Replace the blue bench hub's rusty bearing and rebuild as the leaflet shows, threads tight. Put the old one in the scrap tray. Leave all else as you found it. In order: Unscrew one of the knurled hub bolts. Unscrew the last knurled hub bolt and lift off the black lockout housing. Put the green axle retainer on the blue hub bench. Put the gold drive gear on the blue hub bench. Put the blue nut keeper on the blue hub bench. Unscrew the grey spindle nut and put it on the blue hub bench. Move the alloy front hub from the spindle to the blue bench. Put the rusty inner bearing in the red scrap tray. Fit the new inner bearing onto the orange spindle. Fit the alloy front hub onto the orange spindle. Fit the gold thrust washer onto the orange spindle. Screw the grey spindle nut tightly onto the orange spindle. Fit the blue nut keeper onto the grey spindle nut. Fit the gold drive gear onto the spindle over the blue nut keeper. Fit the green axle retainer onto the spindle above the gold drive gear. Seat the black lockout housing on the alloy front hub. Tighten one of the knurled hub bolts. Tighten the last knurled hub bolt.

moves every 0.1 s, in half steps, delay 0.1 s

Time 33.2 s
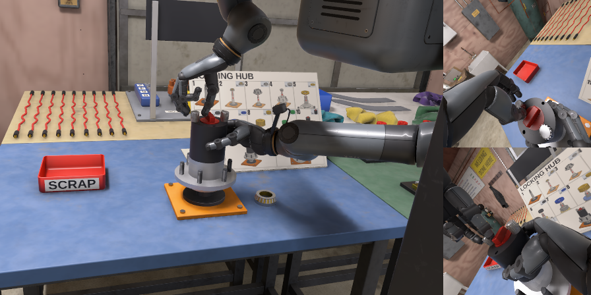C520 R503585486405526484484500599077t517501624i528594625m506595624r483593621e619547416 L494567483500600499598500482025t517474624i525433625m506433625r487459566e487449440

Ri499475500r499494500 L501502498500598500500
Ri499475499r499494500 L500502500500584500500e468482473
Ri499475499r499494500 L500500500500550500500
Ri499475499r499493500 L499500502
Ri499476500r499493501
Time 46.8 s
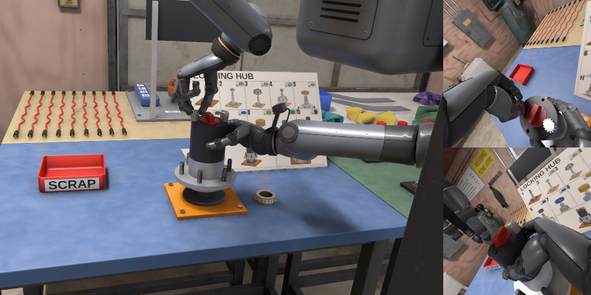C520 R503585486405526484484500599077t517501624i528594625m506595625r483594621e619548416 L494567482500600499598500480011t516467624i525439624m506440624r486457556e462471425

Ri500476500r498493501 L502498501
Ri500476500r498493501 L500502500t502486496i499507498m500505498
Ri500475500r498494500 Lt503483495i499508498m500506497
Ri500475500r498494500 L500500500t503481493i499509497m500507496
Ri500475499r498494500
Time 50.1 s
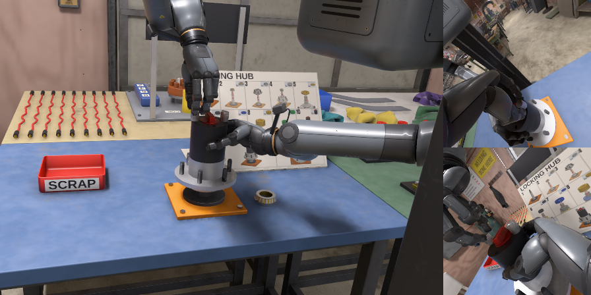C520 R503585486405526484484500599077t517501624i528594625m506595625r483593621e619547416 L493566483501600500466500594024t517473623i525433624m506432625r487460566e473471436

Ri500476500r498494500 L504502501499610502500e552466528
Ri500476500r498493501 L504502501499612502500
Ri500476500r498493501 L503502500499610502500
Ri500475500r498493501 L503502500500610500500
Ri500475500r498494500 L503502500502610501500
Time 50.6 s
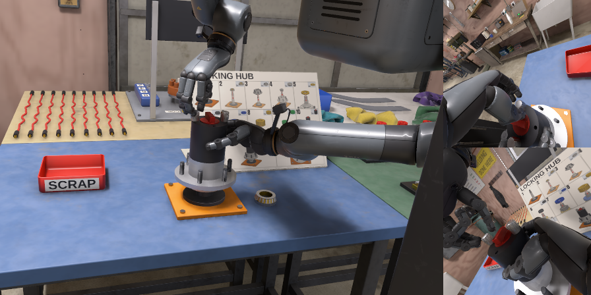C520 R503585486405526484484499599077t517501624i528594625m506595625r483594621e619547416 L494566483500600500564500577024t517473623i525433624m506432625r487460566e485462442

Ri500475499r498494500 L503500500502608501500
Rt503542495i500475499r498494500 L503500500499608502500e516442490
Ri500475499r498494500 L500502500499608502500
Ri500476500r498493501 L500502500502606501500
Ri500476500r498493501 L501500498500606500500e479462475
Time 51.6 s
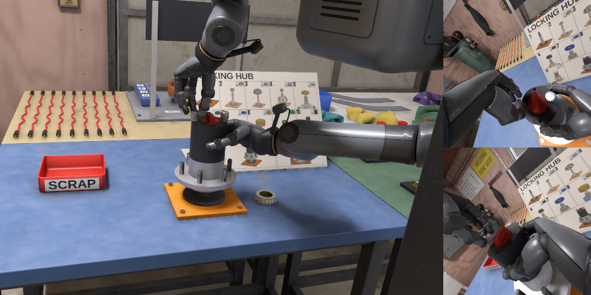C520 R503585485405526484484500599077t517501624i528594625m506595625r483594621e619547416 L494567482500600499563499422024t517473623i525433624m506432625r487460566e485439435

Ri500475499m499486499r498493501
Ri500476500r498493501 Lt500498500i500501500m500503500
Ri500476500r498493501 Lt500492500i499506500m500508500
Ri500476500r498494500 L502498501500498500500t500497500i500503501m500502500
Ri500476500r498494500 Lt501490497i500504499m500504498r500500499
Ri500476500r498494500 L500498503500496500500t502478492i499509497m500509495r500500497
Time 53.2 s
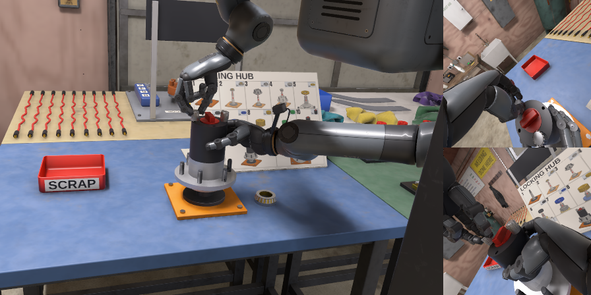C520 R503585486405526484484500599077t517501624i528594625m506595624r483594621e619547416 L494567483500600500597500525009t517465622i525439624m506439624r487460559e486454441

Ri500476500r498493501 L500500500500390500500
Ri500476500r497494500 L500502500501390498500m500517491r500498499e483552499
Ri500476500r497494500 L498502499501392498500
Rt504542495i500476500r497494500 L500500497501392498500
Ri500476500r497494500 L501500498501392498500
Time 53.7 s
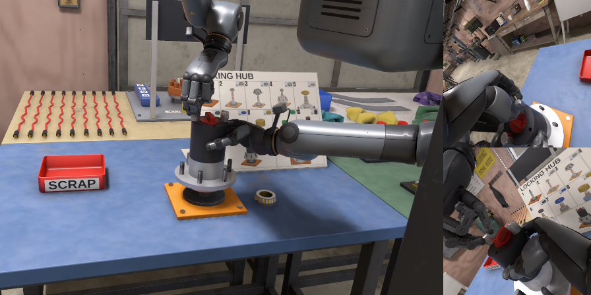C520 R503585486405526484484500599077t517501624i528594625m506595624r483594621e619547416 L494567483500600500526501596009t517465622i525439624m506439624r486458556e482469441

Ri500476500r497494501 L501500498500392500500
Ri500476500r498493501 L501500498500392500500
Ri500476500r498493501 L501500498501392498500e437500450
Ri500476500r497494500 L503500500503392500500
Ri500476500r497494500 L503500500500392500500
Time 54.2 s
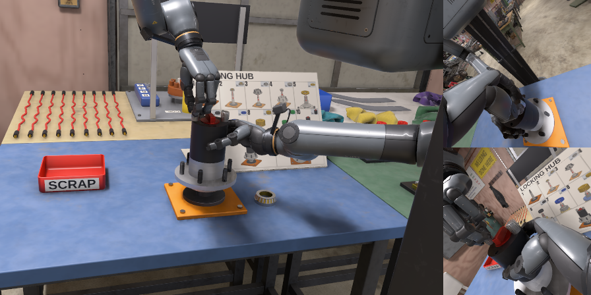C520 R503585486405526484483500599077t517501624i528594625m506595624r483594621e619547417 L494567482500600500430500571009t517465622i525439624m506439624r486457556e468475431

Ri500475500r497494500 L503500500500392500500
Ri500475500r497494500 L502500501500392500500
Ri500475500r497494500 L503500503501392498500e455474423
Ri500475500r497493501 L503500503503390500500
Ri500475500r498493501 L502500501502390501500
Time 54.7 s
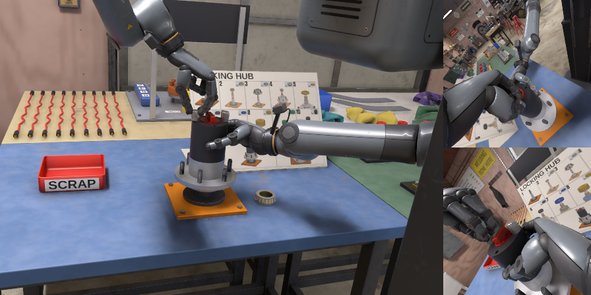C520 R503585486405526484484500599077t518501624i528594625m506595624r483594621e619547416 L494567482500600499403500476009t517465622i525439624m506439624r486457556e452470411

Ri500475500r498493501 L503500503500392500500
Ri500475500r497494500 L505500507500392500500
Ri500475500r497494500 L505500507500390500500
Rt503541495i500475500r497494500 L504498508503390500500e529460540
Ri500475500r497493501 L500498506502392501500e511508525
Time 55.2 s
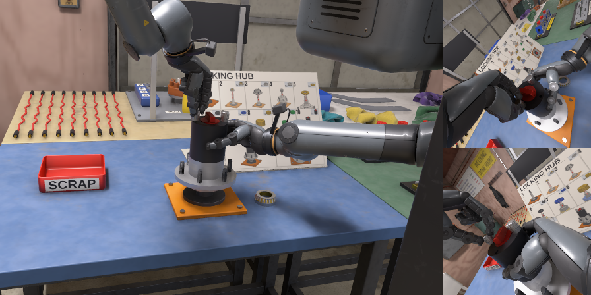C520 R503585486405526485484500599077t518501624i528594625m506595624r483594621e619547416 L495567482501600499462499407009t517465622i525439623m506439624r486457556e453455408

Rt502541495i500475500r497493501 L499498502500392503500e499548520
Ri500475500r497493501 L497498500497392503500
Ri500475500r497494500 L499498502499392502500
Ri500475499r497494500 L502498504499392502500e537540562
Ri500475499r497494500 L502498504499400502500
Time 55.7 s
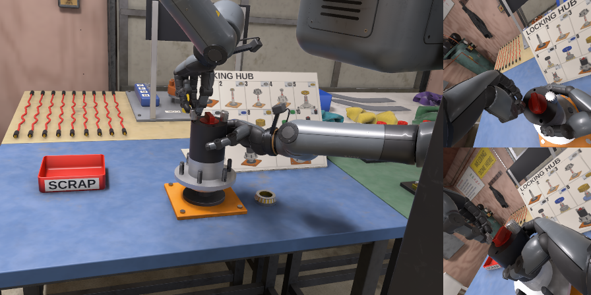C520 R502585485405526485484500599077t517501624i528594625m506595624r483594621e619547416 L494566482501600500561499420009t517464622i525439624m506439624r486457556e456463417

Ri500475499r497493501 L500498503499416502500e531528544
Ri500476500r497493501e500496500 L500498500500450500500
Ri500476500m499486500r497493501
Ri500476500m499487500r497494500 L501500498500498500500
Ri500476500r497494500
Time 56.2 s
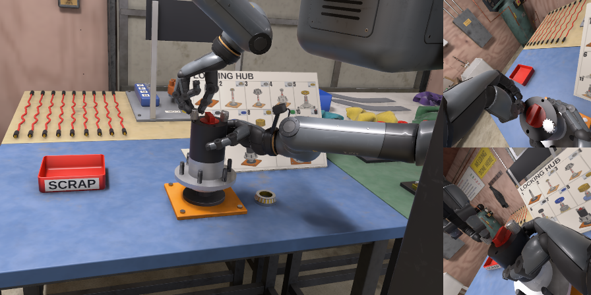C520 R503585485405526484484500599077t517501624i528594625m506595624r483594621e619547416 L495566482500600500598500480009t517464622i525439624m506439624r486457556e462470426

Ri500476500m499486499r497494500
Ri500476500m499486499r497494500 L500502503
Ri500476500m499486499r497493501 L499506502
Ri500476500m499486499r497493501 L500506500
Ri500476500m499486499r497493501
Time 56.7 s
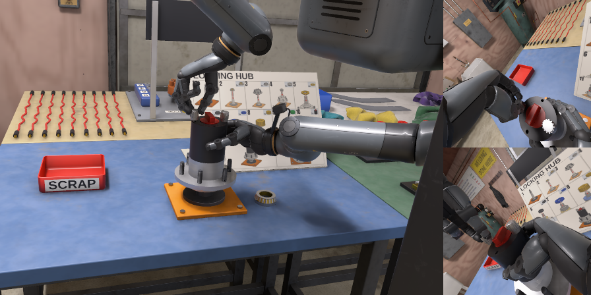C520 R503585485405526484484500599077t517501624i528594625m506595625r483594621e618547416 L495567483500600500598500480009t517465622i525440623m506439624r486457556e463470426

Ri500476499m499486499r497494500
Ri500476499m499486499r497494500
Ri500476500m499486499r497494500 Lt503475489i499511496m500514493
Ri500476500r497494500 Lt501491497i500504499m500505498
Ri500476500m499487499r497493501 L499498502t500501500i500499500m500499500
Ri500476500r497493501 L499490502t500501500i500499500
Ri500476500m499486499r497493501 L500482500t500501500i500498500m500498500
Ri500476500r497494500 L507480501500504500500t500501500i500498500m500497500
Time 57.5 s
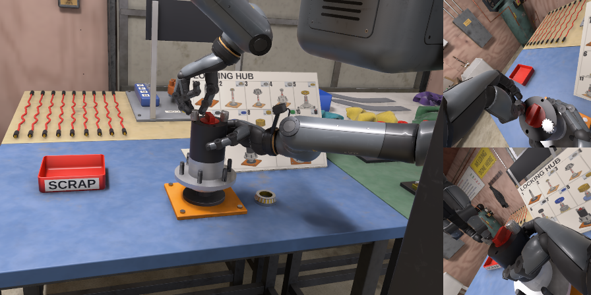C520 R503585486405526484484500599077t517501624i528594625m506595624r483594621e618547416 L494566483500600500598500480013t517467623i525438624m506437624r486457556e463470426

Ri500476500m499487499r497494500 L515482504500510500500t500506500i501494500m500494500r500501502
Ri500476500m499487499r497494500 L528490510500518500500t500508500i501492500m500493500r500501505
Ri500476500r497494500 L541496513500524500500t500506501i500495501m500497501r500503506e516492516
Ri500476500m499486500r497493501 L548500514500530500500i500499501r500502506
Ri500476500m499486500r497493501 L551500517500532500500r500501505
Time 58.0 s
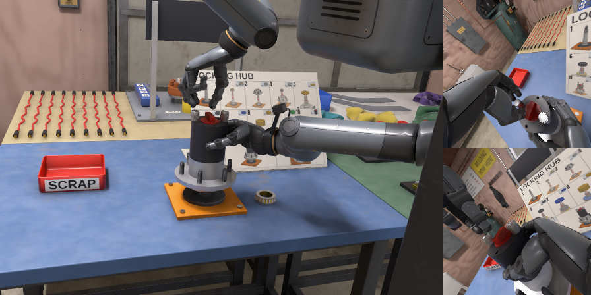C520 R503585486405526484484500599077t517501624i528594625m506595624r483594621e619547416 L500563484500600500595500468027t517474623i526430624m506430624r487459561e464467427

Ri500476500r497493501 L544500513500528500500r500500504
Ri500476500m499486499r497494500 L535500511500524500500
Ri500476500m499486499r497494500 L525500508500516500500
Rt504542495i500476500m499486499r497494500 L516500506500514500500
Ri500476500m499486499r497494500 L507502504500528500500e495488493
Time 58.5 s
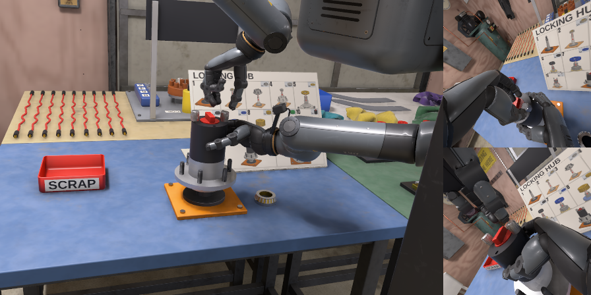C520 R503585486405526484484500599077t517501624i528594625m506595625r483594621e618547415 L511563488500600499584500446027t517475624i525432625m506431625r487460566e467467431

Ri500476500m499486499r497494501 L502502501501548498500e481478479
Ri500476500m499487499r497493501 L498502499501574498500
Ri500476500m499487499r497493501 L498502499500596500500e456470447
Ri501476500m499487499r497494500 L498504499500606500500e461470444
Ri501476500m499486499r497494500 L498502499500608500500
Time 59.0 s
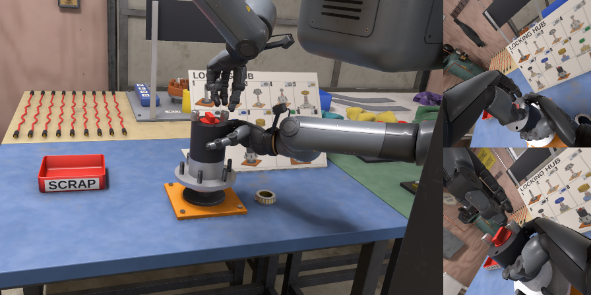C520 R503585486405526484484499599077t517501624i528594625m506595625r483594621e619547416 L512563488500600500543500410027t517475624i525432625m506431625r487460566e461462424

Ri501476500m499486499r497494500 L498502499498608499500e475480458
Ri501476500m499486499r497494500 L500502500500610497500
Ri501476500m499486499r497494500 L499502502501610498500
Ri501476500m499486499r497493501 L497504500500608500500
Ri501476500m499486499r497493501 L499502502498608499500
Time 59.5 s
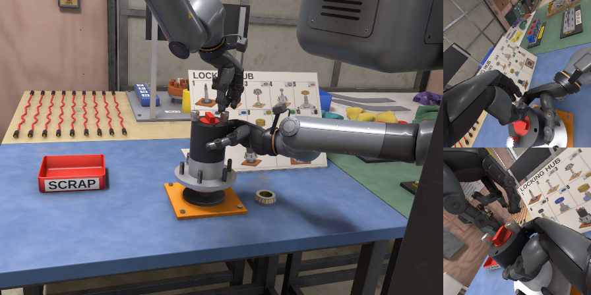C520 R503585486405526484484499599077t517501624i528594625m506595625r483594621e619547416 L512564488499600500444500417027t517475624i525432625m506431625r487460566e457457415

Ri501476500m499486499r497493501 L500502503498608499500e531518547
Ri501476500m499486499r497494500 L500502503498608499500
Ri501476500m499487499r497494500 L499502502498608499500
Ri501476500m499487499r497494500 L500500503500608500500e550542558
Ri501476500m499486499r497494500 L502502504499608502500
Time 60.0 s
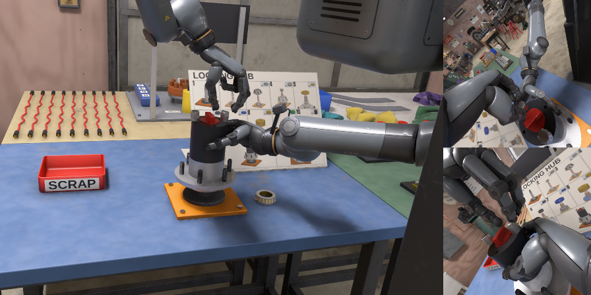C520 R503585486405526484484499599077t517501624i528594625m506595625r483594621e619547415 L511565487500600500400500505027t517475624i525432625m506431625r487460566e466462428

Ri501476500m499486499r497493501 L503504503499608502500e563546553
Ri501476500m499486499r497493501 L503502503499608502500
Ri501476500m499487499r497493501 L503502503499608502500
Ri501476500m499487499r497494500 L503502503499608502500e566522537
Ri501476500m499487499r497494500e500500500 L504502501499608502500e550518524
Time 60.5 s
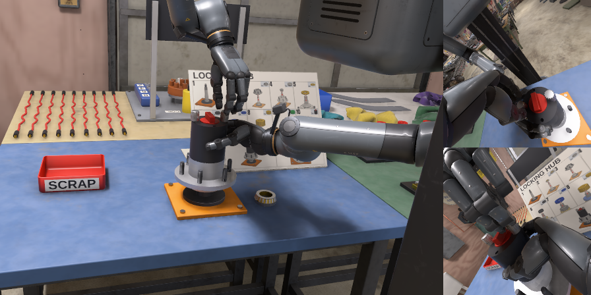C520 R503585486405526484484500599077t517501624i528594625m506595624r483594621e619548415 L511566488500600500453500588027t517475624i525432625m506431625r487460566e483472442

Rt503542495i501476500m499486499r497494500 L504502501500608500500
Ri501476500m499486500r497494500 L503502503500608500500e537482515
Ri501476500m499487500r497494501 L503504503500608503500
Ri501476500m499487499r497493501 L504504501502608501500
Ri501476500m499486499r497493501 L503502500500608500500e506460500
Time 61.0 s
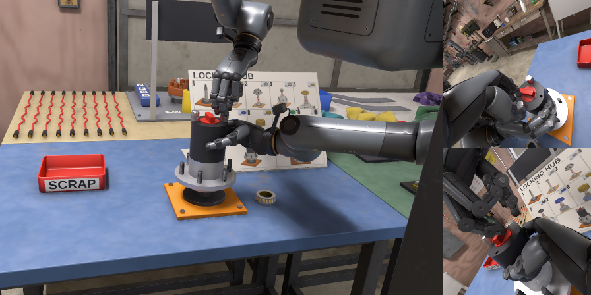C520 R503585486405526484484500599077t517501624i528594625m506595625r483594621e619547416 L511566488500600500551500586027t517475624i525432625m506431625r487460566e494469446

Ri501476500m499486499r497494500 L503500500500608500500e492462494
Ri501476500m499486499r497494500 L502502501502608501500
Ri501476500m499486499r497494500 L502502501502606501500
Ri501476500m499486499r497494500 L501502498500606500500
Ri501476500m499486499r497493501 L501502498500606500500
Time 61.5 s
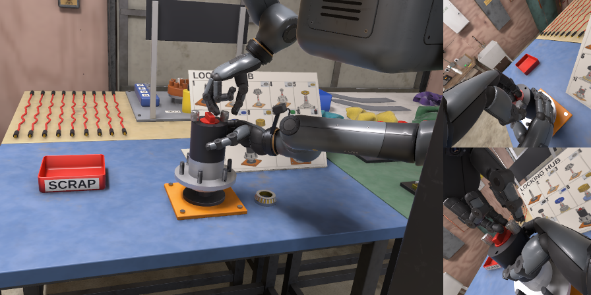C520 R503585486405526484484500599077t517501624i528594625m506595625r483594621e618547415 L511567488500600500600500510027t517475624i525432625m506431625r487460566e493457445

Ri501476500m499486499r497493501 L500502500502602501500
Ri501476500m499486499r497493501 L500502500500584500500
Ri501476500m499486499r497494500 L500502500500560500500
Rt504542495i501476500m499486499r497494500 L502500501500532500500
Ri501476500m499486499r497494500
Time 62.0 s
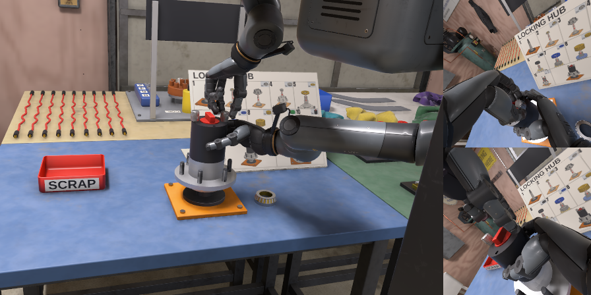C520 R503585486405526484484500599077t517501624i528594625m506595625r483594621e618547416 L511568488500600500566500425027t517475624i525432625m506432625r487460566e490446440

Ri501476500m499486499r497494500
Ri501476500m499486499r497494501
Ri501476500m499486499r497493501 Lt500497500i500503500m500503500
Ri501476500m499486499r497493501 L500502500t500491500i499508500m500509500
Ri501476500m499486499r497494500 L499502502500498500500t500496499i500503500m500502499
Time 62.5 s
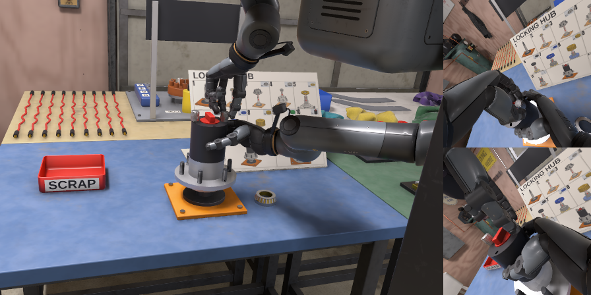C520 R503585486405526484484500599077t517501624i528594625m506595625r483594621e618547416 L511568488500600499563499422026t517474624i525432625m506432625r487460566e489445439

Ri501476500m499486499r497494500 Lt501484495i499508498m500508497r500500499
Ri501476500m499486499r497494500 L500500500500496500500t500500499i500504500m500504500r500500501
Ri501476500m499486499r497494500 L500500500500492500500t500502501m500503501
Ri501476500m499487499r497494500 L499500502500484500500t501492498i500503499m500502499r500499500
Ri501476500m499487499r497493501 L500500500500458500500t503475491i499509496m500508495r500500497
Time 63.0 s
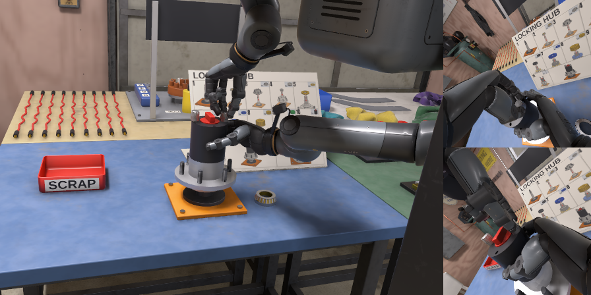C520 R503585485405526484484500599077t517501624i528594625m506595625r483594621e618547416 L511568488500600499566500425014t517471623i525439625m506439625r487460567e489446440

Ri501476500m499486499r497493501 L500500500500428500500t505462482i499515493m500514492
Ri501476500m499486499r497493501 L500500503500406500500t504468485i499514494m500513493r500500497
Ri501476500m499486499r497494500 L499500502500396500500t505467483i499516493m500514492r500500497
Ri501476500m499486499r497494500 L499498502500392500500m500515492r500500497e498568514
Ri501476500m499487499r497494500 L497498500500390500500r500500497
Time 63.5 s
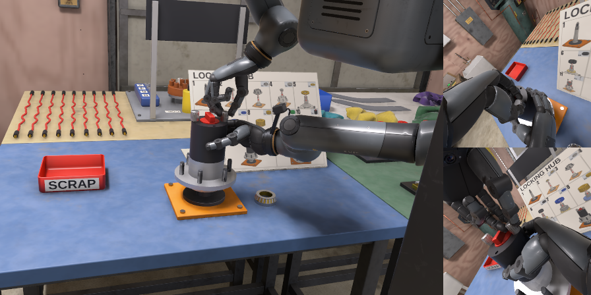C520 R503585486405526484483500599077t517501624i528594625m506595624r483594621e618547416 L511568488500600500599500484010t516466622i525440624m506439623r487460563e492455444

Ri501476500m499487499r497494500 L497500500500390500500r500500497
Ri501476500m499487500r497494501 L498500499500392500500
Ri501476500m499487500r497493501 L498500499501392498500t506468484r500499497
Ri501476500m499487500r497493501 L498500499501392498500
Ri501476500m499487499r497494500 L498500499501392498500
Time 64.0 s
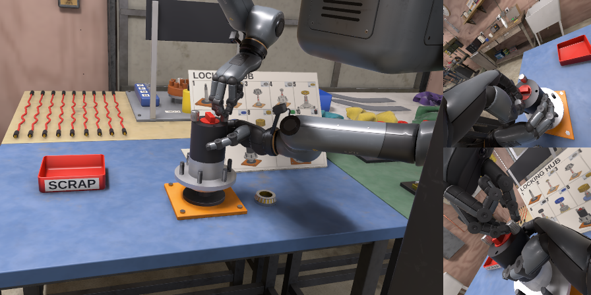C520 R503585486405526484484499599077t517501624i528594625m506595625r483594621e618547415 L511568488499600500555500584010t517466622i525440624m506439623r487459558e491473446

Ri501476500m499487499r497494500 L498500499501392498500
Ri501476500m499487499r497494500 L500500497501392498500r500499499
Ri501476500m499487499r497494500 L500500497501392498500
Ri501476500m499487499r497494500 L501500498500390500500
Ri501476500m499487499r497494501 L501500498502390501500
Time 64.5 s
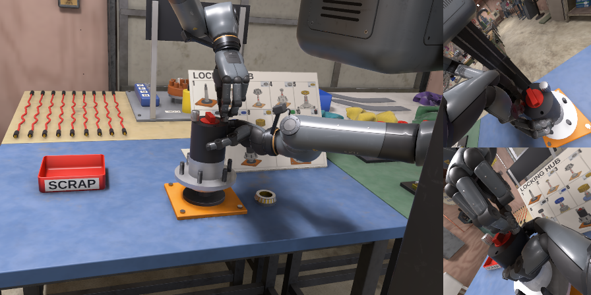C520 R503585486405526484484499599077t517501624i528594625m506595625r483594621e619547415 L511568488500600499456501590010t517466622i525440624m506439623r487458557e481484440

Ri501476500m499487499r497493501 L501500498503392500500
Ri501476500m499487499r497493501 L501500498503392500500e420490430
Ri501476499m499487499r497494500 L503500500502390501500
Ri501476500m499486500r497494500 L503500500502390501500
Ri501476500m499486500r497494500 L502500501503392500500
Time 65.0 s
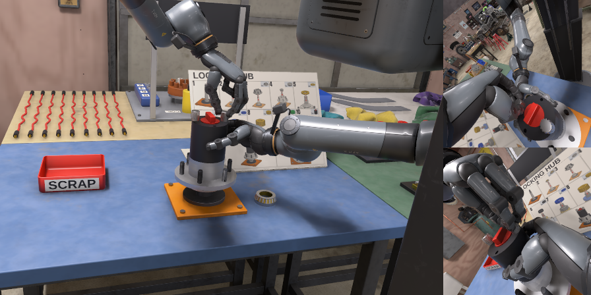C520 R503585486405526484484500599077t517501624i528594625m506595624r483594621e619547416 L511568488499600499400499507010t517466622i525440624m506439623r486458556e461483423

Ri501476500m499486499r497494500 L500500500503392500500
Ri501476500m499486499r497493501e500500500 L502500501500394500500e484426479
Ri501476500m499486499r497493501 L506500502500400500500
Ri501476500m499486499r497493501 L510500503501404498500
Ri501476500m499486499r496494500 L510498503500408497500e612356597
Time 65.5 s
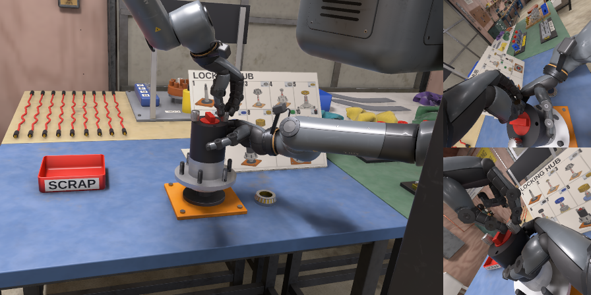C520 R503585486405526484483500599077t517501624i528594625m506595625r483594621e619547416 L511568487500600500440500420010t517466622i525440624m506439623r486458556e454467414

Ri501476500m499486499r496494500 L505498504498412499500e623392587
Ri501476500m499487499r496494500 L500498506500416503500e600438561
Rt503542495i501476500m499487499r497494500 L500498503500420503500
Ri501476500m499486499r497494500 L500498503499416502500
Ri501476500m499486499r497493501 L500498506499408502500e577490539
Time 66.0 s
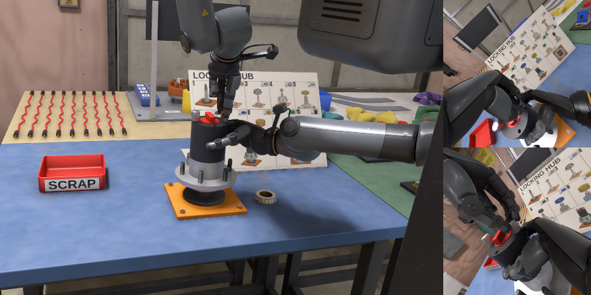C520 R503585486405526484483500599077t517501624i528594625m506595624r483594621e619548416 L511568488501600500517500401010t516466622i525440624m506439623r486458556e480442433

Ri501476500m499486499r497493501 L502498507500400503500e528522526
Ri501475500m499486499r497493501 L502498504499394502500e479562516
Ri501475500m499486499r496494500 L500498500498396499500e460586511
Ri501475499m499486499r496494500 L498500499498404499500
Ri501476499m499486499r496494500 L498500499497428500500
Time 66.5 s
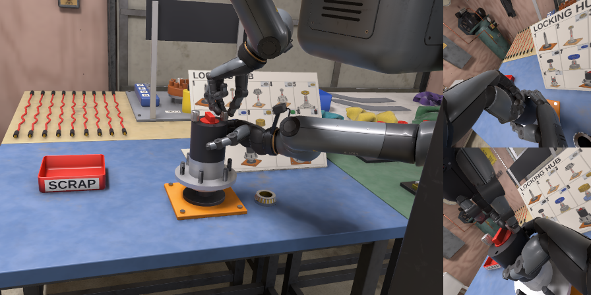C520 R503585486405526484483500599077t517501624i528594625m506595624r483594621e619547416 L511568488500600500586500449010t516466622i525440624m506439623r486458556e484452439

Ri501476499m499486499r497493501 L501500498499466502500
Ri501476500m499486499r497493501
Ri501476500m499487499r497493501
Ri501476500m499487499r496494500
Ri501476500m499486500r496494500 Lt504481493i499509497m500509496
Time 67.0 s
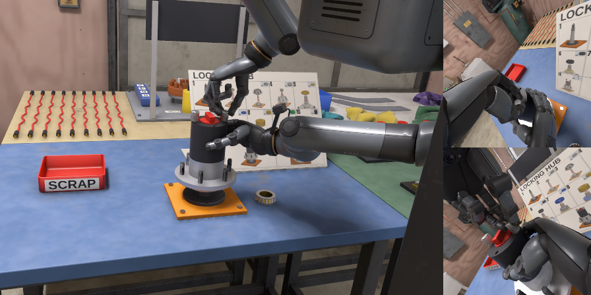C520 R503585486405526484484499599077t517501624i528594625m506595624r483594621e618547415 L511568488499600500598501480010t516466622i525440624m506439623r486458556e485458441

Ri501476500m499486500r496494500 L500498500t500498500i500501500m500501500
Ri501476500m499486499r496493501 L498494499498504499500t500501500i500499500m500499500
Ri501476500m499486499r497493501 L498488499500508500500t499501500i500499500m500498500
Ri501476500m499486499r496493501 L500486500500526500500t500501499i500498500m500497500
Ri501476500m499486499r496494500 L500492500501558498500t500501499i500498500m500496500e468482479
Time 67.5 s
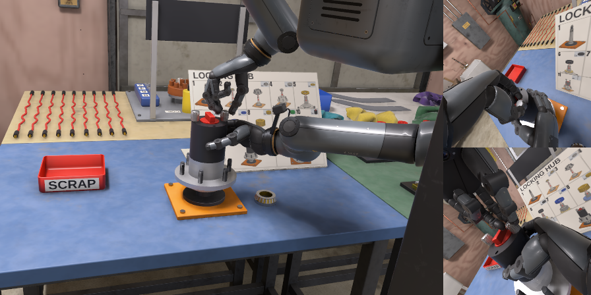C520 R503585486405526484484500599077t517501624i528594625m506595625r483594621e618547415 L511566488499600500597501476014t516469623i525438624m506438623r486458556e485457441

Ri501476500m499486499r496494500 L500498500501584498500t500503500i500497500r500500501e440496463
Ri501476500m499486499r496494500 L502500501498602499500t500504500i500497500m500498500r500501505e422508447
Ri501476500m499486499r496493501 L503502500500610500500t500504501i500497500m500498501r500502506
Ri501476500m499486499r496493501 L503500500501610498500r500502507e453476450
Ri501476500m499486499r496493501 L504500498501612498500r500501505
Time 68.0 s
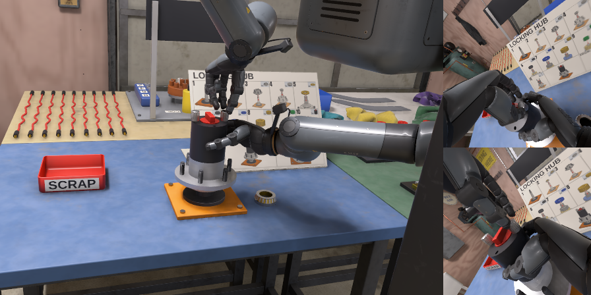C520 R503585486405526484484500599077t517501624i528594625m506595624r483594621e619547415 L511566488500600500545500411022t516473623i525434624m506434624r487459561e470455430

Ri501476500m499486499r496494500 L503500500500612500500r500500504e450500448
Ri501476500m499486499r496494500 L500502497498612499500
Ri501476500m499486499r496494500 L498502496498612499500
Ri501476500m499486499r496493501 L494502495500612500500r500500501
Ri501476500m499486499r496493501 L494502498500612500500m500499500
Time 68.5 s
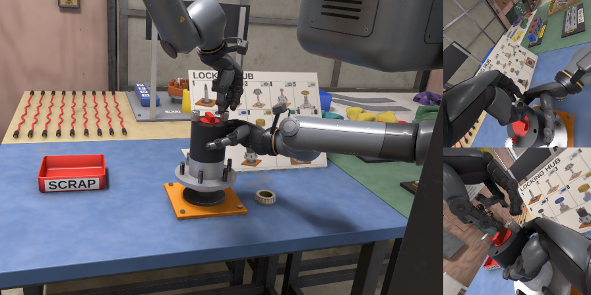C520 R503585486405526484484500599077t517501624i528594625m506595624r483594621e619547416 L511566488500600500445500416024t516474623i525433624m506433624r487460566e459456418

Ri501476500m499486499r496493501 L496502499498612499500
Ri501476500m499486499r496494500 L500500500498610499500
Ri501476500m499486499r496494500 L502500501498610499500
Ri501476500m499486499r496494500 L502500501500612500500
Ri501476500m499486499r496493501 L502500501500612500500
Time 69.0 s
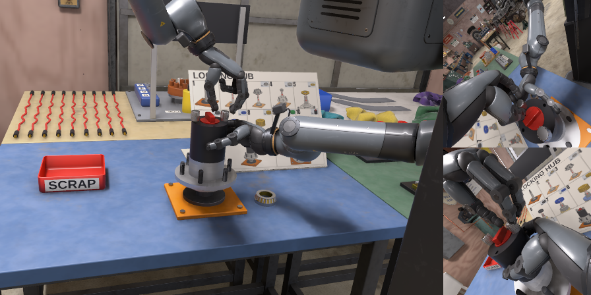C520 R503585486405526484484500599077t517501624i528594625m506595624r483594621e619547416 L510566488500600500400500505025t516474623i525433624m506432624r487460567e461468424

Ri501476500m499486499r496493501 L503500500499612502500
Ri501476500m499486499r496493501 L503500500499610502500
Ri501476500m499486499r496494500 L502502501499612502500
Ri501476500m499486499r496494500 L502502501499612502500
Ri501476500m499486499r496494500 L503500500499612502500e567504535
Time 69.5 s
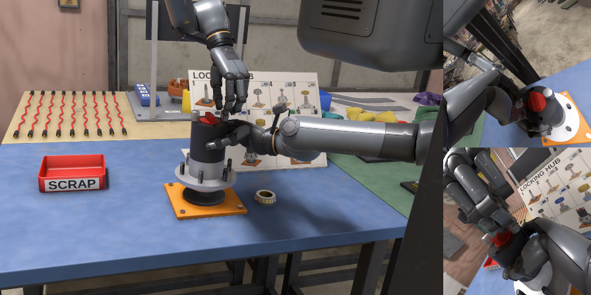C520 R503585486405526484484500599077t517501624i528594625m506595624r483594621e619547416 L510566488501600501454500589025t516474623i525433624m506432624r487460567e479475440

Ri501476500m499486499r496493501 L503500500499610502500
Ri501476500m499486499r496493501 L503502500500610503500
Ri501476500m499486499r496493501 L503502500500612503500
Ri501476500m499486499r496494500 L501500498499612502500e520464507
Ri501476500m499486499r496494500 L501500498499610502500e503468500
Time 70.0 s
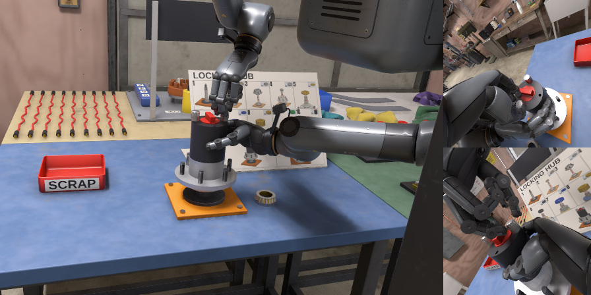C520 R503585486405526484484500599077t517501624i528594625m506595624r483594621e619547416 L511567488501600500554500584025t516474623i525433624m506432624r487460567e494470446

Ri501476500m499486499r496494500 L502500501502608501500
Rt504542495i501476500m499486499r496494501 L500502500502608501500
Ri501476500m499486499r496493501 L501502498500608503500e485456487
Ri501476500m499486499r496493501 L503500500499608502500
Ri501476500m499486499r496494500 L500500500500608500500
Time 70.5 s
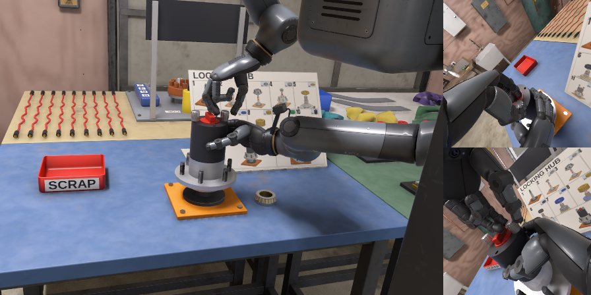C520 R503585486405526484484500599077t517501624i528594625m506595624r483594621e619547416 L511567488500600500600500495024t516474623i525433624m506433624r487460567e492458445

Ri501476500m499486499r496494500 L498500499502604501500
Ri501476500m499486499r496494500 L500502497500596500500
Ri501476500m499486499r496494501 L500502500500572500500
Ri501476500m499486499r496493501 L500500500500534500500
Ri501476500m499486499r496493501 L502500501500508500500
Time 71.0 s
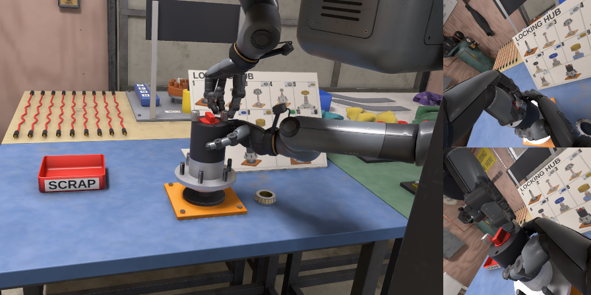C520 R503585486405526484484499599077t517501624i528594625m506595624r483594621e619547416 L511568488500600499565500424024t516474623i525433624m506432624r487460567e487447439

Ri501476500m499486499r496494500 L502500501
Ri501476500m499486499r496494500
Ri501476500m499486499r496494500 Lt500496500i500503500m500505500
Ri501476500m499486499r496494500 L502500501
Ri501476500m499486499r496493501 L503500503500494500500
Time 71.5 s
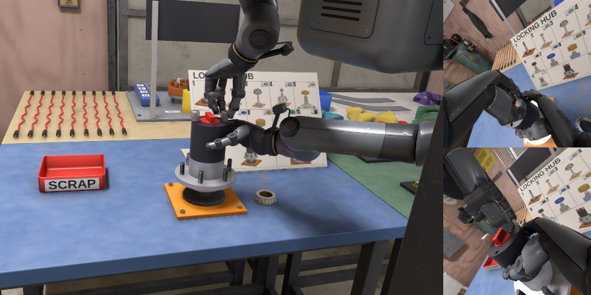C520 R503585486405526484484500599077t517501624i528594625m506595624r483594621e619547416 L511568488500600499563500422021t516472623i525434624m506434624r487460567e487446439

Ri501476500m499486499r496493501 L503500503500490500500t500497500i500503500m500505500
Ri501476500m499486499r496493501 L502500501500474500500t500497500i500503500
Ri501476500m499486499r496494500 L500500500500444500500t500497500i500503500
Ri501476500m499486499r496494500 L499500502500418500500t501496499i500501500m500502499
Ri501476500m499486499r496494500 L500500503500400500500t503482494i499507498m500508496r500500498
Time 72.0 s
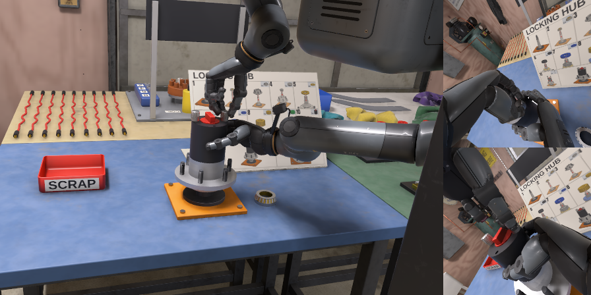C520 R503585486405526484484499599077t517501624i528594625m506595624r483594621e619547416 L511568488500600500584500446014t516470624i525438624m506439625r487460567e489449441

Ri501476500m499486499r496493501 L500500503500392500500t505470488i499513495m500514493r500500497
Ri501476500m499486499r496493501 L499500502500392500500
Ri501476500m499486499r496493501 L499498502500392500500t504473489i499513495m500514494r500500497
Ri501476500m499486499r496494500 L499498502500390500500t504475490i499512496r500500497
Ri501476500m499486499r496494500 L497500500500390500500t503477491i499511496m500512494
